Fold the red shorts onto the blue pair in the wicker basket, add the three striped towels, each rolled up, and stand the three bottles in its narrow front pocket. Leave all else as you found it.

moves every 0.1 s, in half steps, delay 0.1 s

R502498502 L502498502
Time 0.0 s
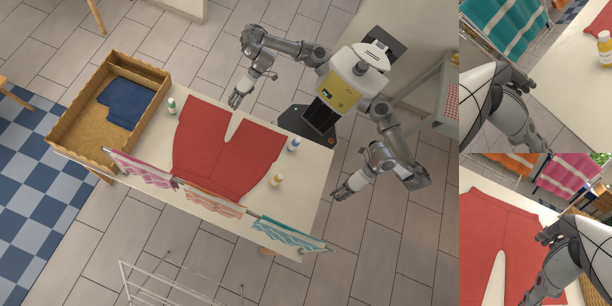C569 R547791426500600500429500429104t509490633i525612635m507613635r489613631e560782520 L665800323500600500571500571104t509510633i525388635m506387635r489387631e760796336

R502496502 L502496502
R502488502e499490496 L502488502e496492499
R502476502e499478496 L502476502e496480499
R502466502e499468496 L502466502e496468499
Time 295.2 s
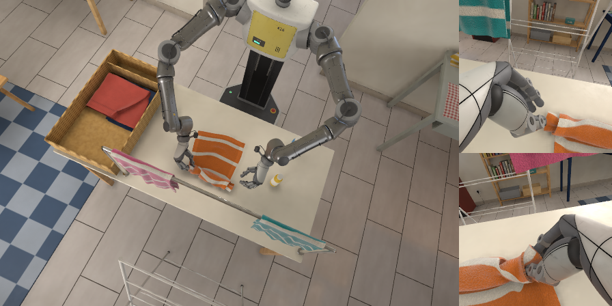C569 R487847354553574458433506426005t517540634i524560635m506563635r489562631e458762465 L552824334439579502493492599014t516464634i525434635m506435635r489434631e652743389

Rt499492501i500510500m500506501
Rt499493501i500507501
Rt499497501r500500501
Rt500505499i500499500m500499500r500497500
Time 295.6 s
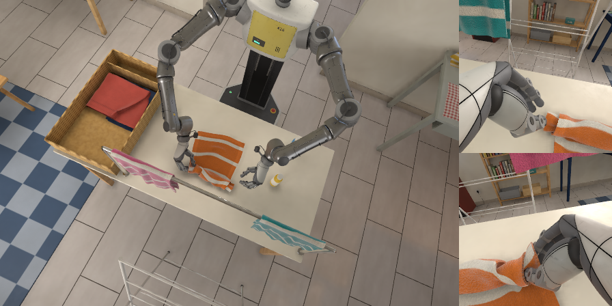C569 R487847354553574458433506426017t516535634i524568635m506568635r489566631e458762465 L552824334439579502493492599014t516464634i525434635m506435635r489434631e652743389

Rt501513497i500494499m500496499
Rt501517494i500491497m500494498
Rt501512496i500493498
Rt500505498i500497499r500499500
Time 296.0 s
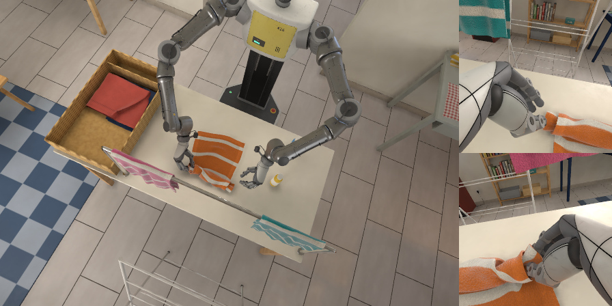C569 R487847354553574458433506426001t518546631i524563634m506563634r489563631e458762465 L552824334439579502493492599014t516464634i525434635m506435635r489434631e652743389

Rt499502500i500499500m500499500
R505498507t499500500
R505498509t499498501i500500501m500500501r500499500
Rt499497501
Rt499496501i500501500r500499500 L499498504
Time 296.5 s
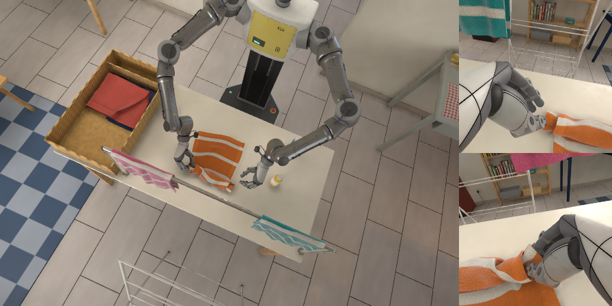C569 R487847354553574458433506426003t518544632i524564635m506564635r489562631e457762465 L552824334439579502493492599014t516464634i525434635m506435635r489434631e652743389

Rt499497501i500501500r500499500
Rt499497501r500499500
Ri500501501
R499496506t499498501
R494492511
R488486514
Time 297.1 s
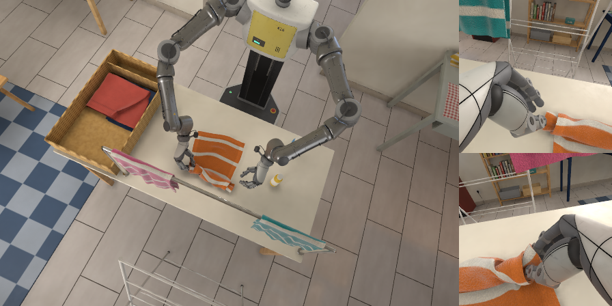C569 R487846355553574458433506426008t517540634i524565635m506564635r489560631e457762466 L552824334439579502493492599014t516464634i525434635m506435635r489434631e652743389

R483480518r500499500
R481476520
R483474520
R487472518
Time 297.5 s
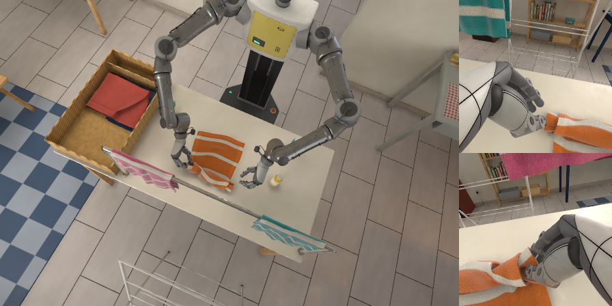C569 R482842357552574458433506426009t517539634i524565635m506564635r489560631e453757469 L552824335439579502493492599014t516464634i525434635m506435635r489434631e652743389

R489468519e492466503
R493466517
R500466514502502500500t499496500m500502500r500507500
R504468515504506501500
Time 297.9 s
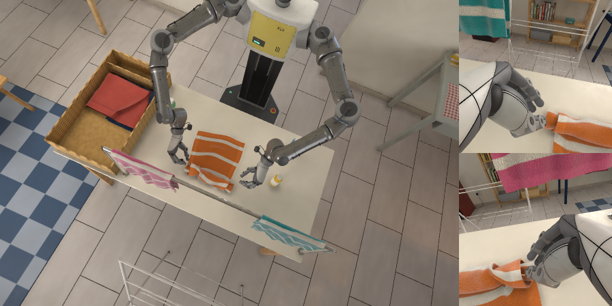C569 R479835360552574458433506426009t517539634i524565635m506564635r489560631e450751472 L552824334439579502493492599014t516464634i525434635m506435635r489434631e652743389

R508466513506508503500
R510466514508510503500
R510464514508510503500
R508470513506508503500
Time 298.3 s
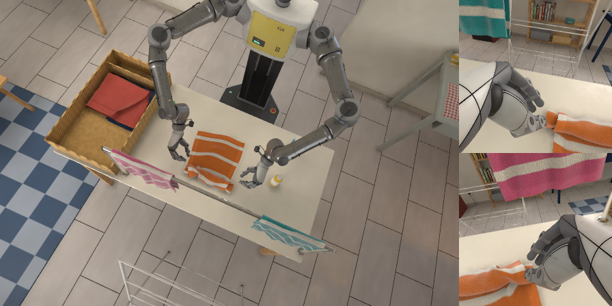C569 R480828362548577458428508432014t516535634i524565635m506565635r489566631e448747474 L552824335439579502493492599014t516464634i525434635m506435635r489434631e652743389

R507476511504506503500
R505484509
hold
hold
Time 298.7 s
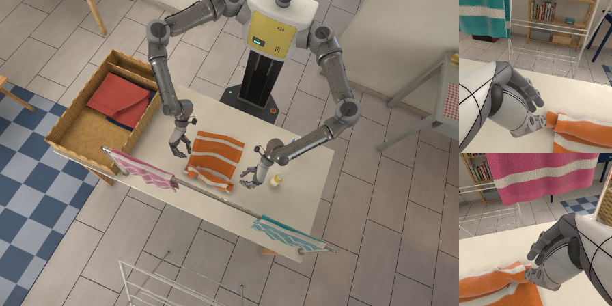C569 R481824364545579458425508435014t516535634i524565635m506565635r489566631e447744474 L552824335439579502493492599014t516464634i525434635m506435635r489434631e652743389

hold
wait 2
R500498500
hold
hold
